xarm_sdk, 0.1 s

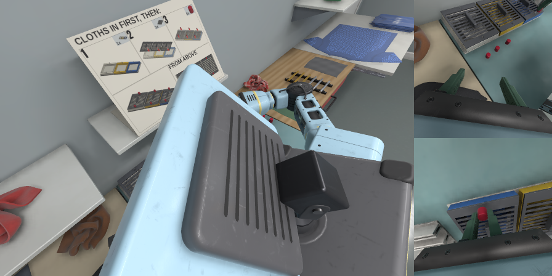R 510 -335 82, 25 -3 -97, 12 99 0, 21. L 425 213 154, 40 -53 -75, -79 -61 1, 79. Base. Camera 130 160 821, 44 -48 -76, -80 -59 -9
right.set_servo_cartesian([509.9, -335.0, 82.4, 180.0, 14.6, 172.8])
right.set_gripper_position(162)
left.set_servo_cartesian([425.2, 213.3, 154.1, 179.4, -41.3, -51.8])
left.set_gripper_position(613)
base.move(0.0, 0.0, 0.0)

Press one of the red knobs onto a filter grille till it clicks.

right.set_servo_cartesian([517.1, -336.4, 80.4, 180.0, 14.7, 172.8])
right.set_gripper_position(86)
left.set_servo_cartesian([425.4, 213.3, 154.3, 179.4, -41.3, -51.8])
base.move(-0.1, 0.0, 0.0)
